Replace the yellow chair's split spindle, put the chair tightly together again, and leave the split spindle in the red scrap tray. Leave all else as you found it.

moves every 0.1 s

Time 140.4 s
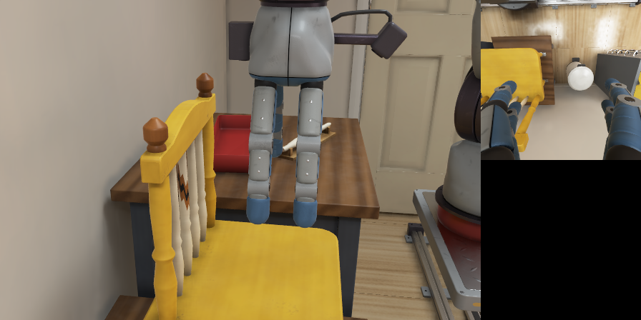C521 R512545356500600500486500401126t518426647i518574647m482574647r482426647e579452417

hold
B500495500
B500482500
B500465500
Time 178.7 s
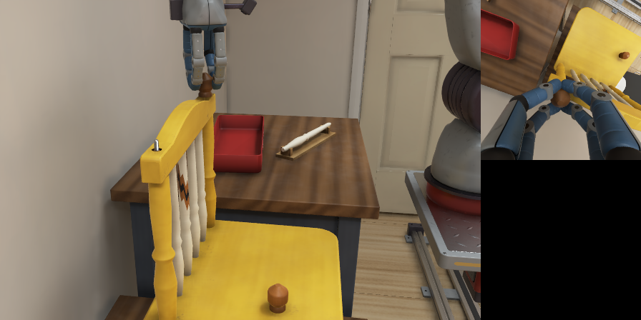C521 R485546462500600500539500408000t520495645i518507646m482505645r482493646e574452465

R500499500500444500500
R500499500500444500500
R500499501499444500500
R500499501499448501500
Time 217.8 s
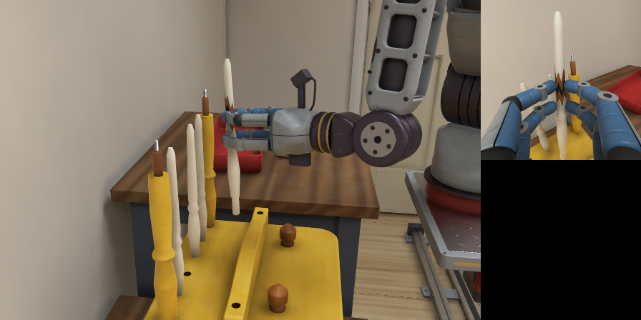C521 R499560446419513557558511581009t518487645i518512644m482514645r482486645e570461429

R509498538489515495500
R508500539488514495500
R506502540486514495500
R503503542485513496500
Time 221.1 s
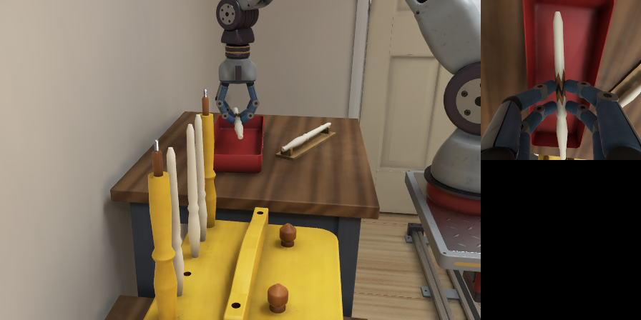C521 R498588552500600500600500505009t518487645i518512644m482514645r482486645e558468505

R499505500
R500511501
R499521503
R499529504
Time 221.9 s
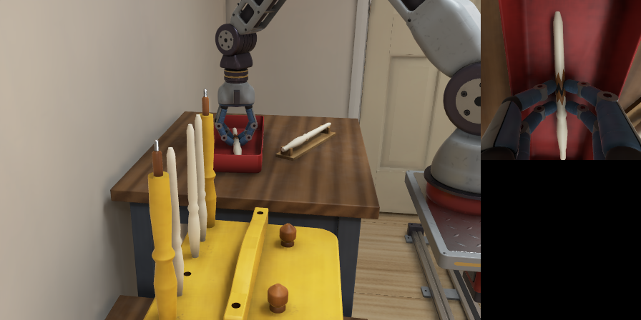C521 R497603553500600500600500505009t518487645i518512644m482514645r482486645e552475511

R501504500t500502499i500497499m500496499r500504499
R500502500t500499500i500501500m500501500r500499500
R500501500
Rt500499500i500501500m500501500
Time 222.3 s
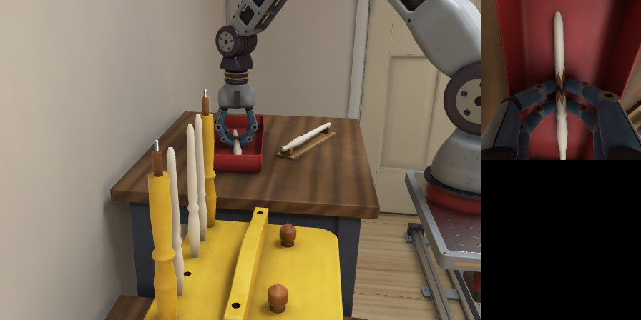C521 R497604553500600500600500505012t518485645i518514645m482516645r482484645e552475511

Rt500499500r500499500
Rt500497500i500503500m500503500r500497500
Rt500496500i500504500m500504500r500496500
Rt500497500
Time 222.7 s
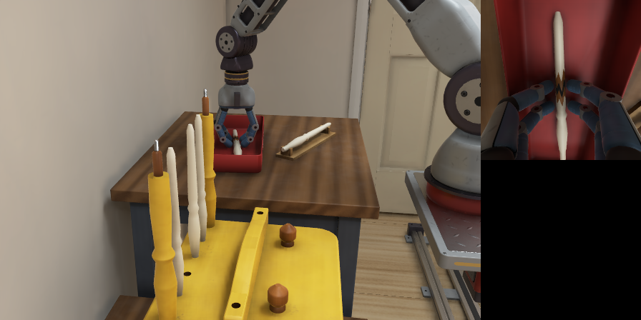C521 R497604553500600500600500505018t518482645i518516645m482518645r482482645e552475511

Rt500497501i500504501m500503501r500497501
Rt500497501i500504501m500503501r500497501
Rt500497501i500504501
Ri500503501
Rm500502501
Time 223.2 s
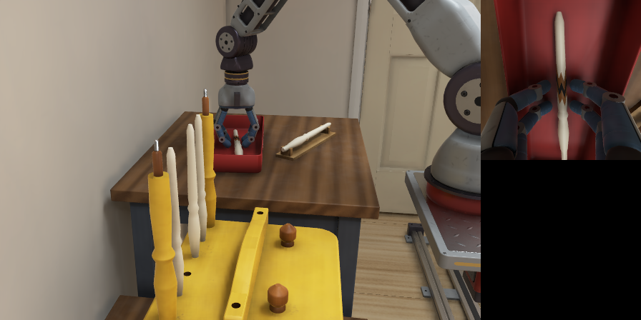C521 R497604553500600500600500505028t518478646i518522646m482522646r482478646e552475511

hold
R500499500
R500495500
R500489500m500501500
R501478500t500499500
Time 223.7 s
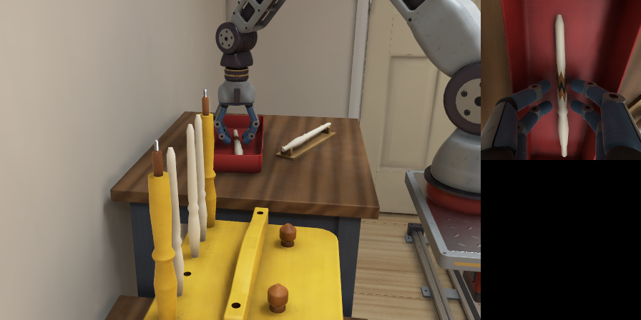C521 R497601553500600500600500505028t518478646i518522646m482523647r482478646e553474510

R503470500r500499500
R512471502500504500500
R523479504499509499500
R536489506499514499500
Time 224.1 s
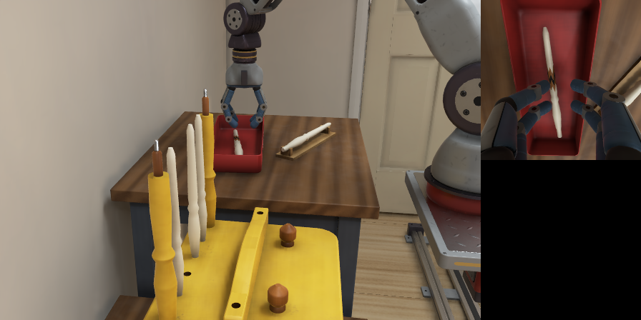C521 R504591555500600500600500497029t518477646i518522646m482523647r482477646e559468507

R544497507500517500500
R549501507500519500500
R549501508500519500500
R549501508500519499500
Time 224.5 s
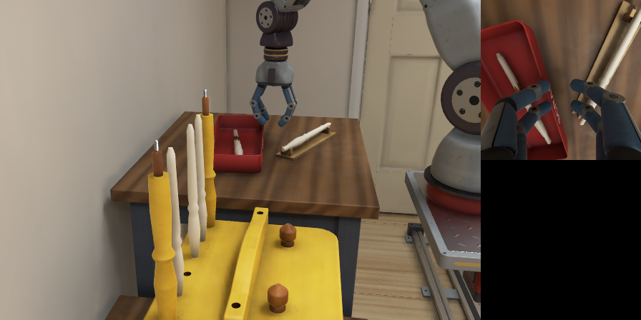C521 R524591558499600500596501471029t518477646i518522646m482523647r482477646e570463507

R549500508500519499500
R547500507500518499500
R543501506500516499500
R532501505500512500500
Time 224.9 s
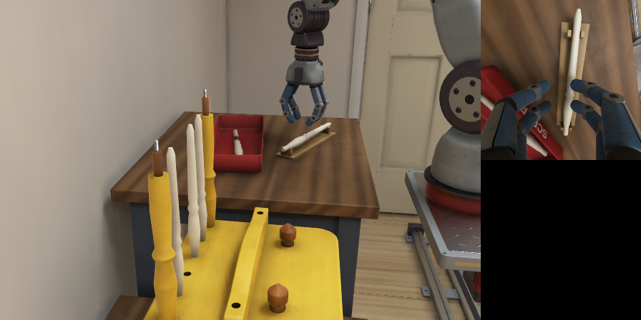C521 R542591560500600500586500448029t518477646i518522646m482523647r482477646e579459508

R520500504500508500500
R510500502
hold
hold
hold
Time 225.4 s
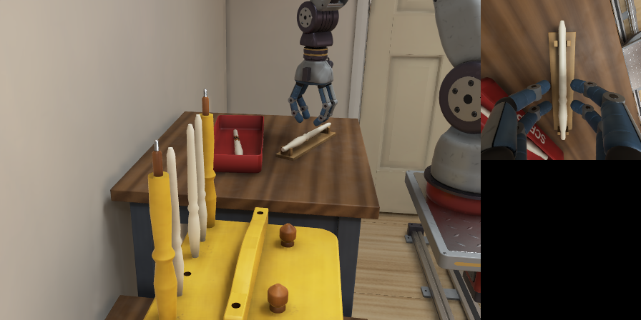C521 R546591561500600500583500444029t518477646i518522646m482523647r482477646e582458508

hold
R500502500
R500505500
R501511500
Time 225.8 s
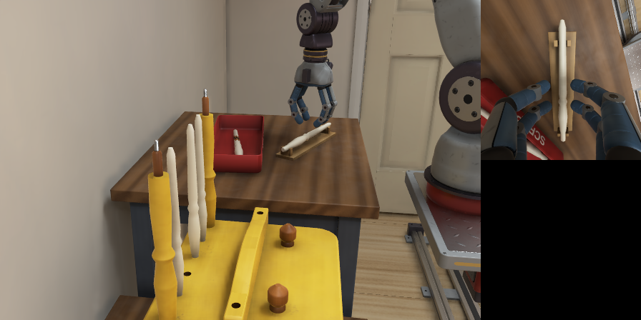C521 R546592561500600500583500444029t518477646i518522646m482523647r482477646e582458508

R501515500500501500500t500501501i500499501m500498500r500501501
R502517499t500504501i500496501m500495500r500504501
R502517499t500505500i500496500r500505500
R502513500t500504499i500495499m500495499r500505499
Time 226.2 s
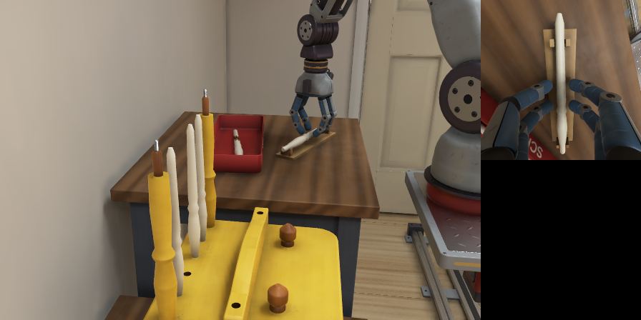C521 R547599561500600500583500444022t518481647i518519647m482519647r482481647e580461512

R500508501t500508497i500488496m500489496r500511496
R500503500t500501500i500499500m500499500r500501500
Rt500498501m500502501r500498501
Rt500499500i500500501m500500501r500501500
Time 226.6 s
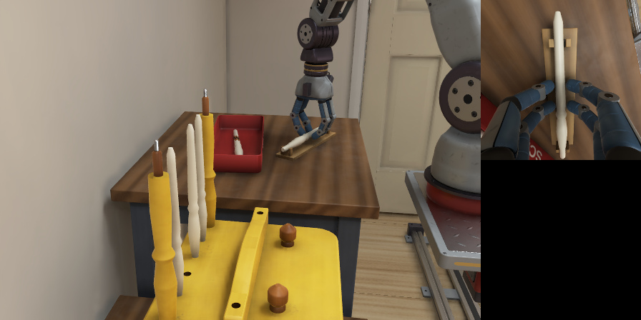C521 R547600561500600500583500444016t518483646i518516646m482516646r482483646e579462513

Rt500506498i500490497m500491497r500510497
Rt500512495i500483493m500483493r500517493
Rt500512495i500482492m500482492r500518492
hold
R500497500t500510496i500484493
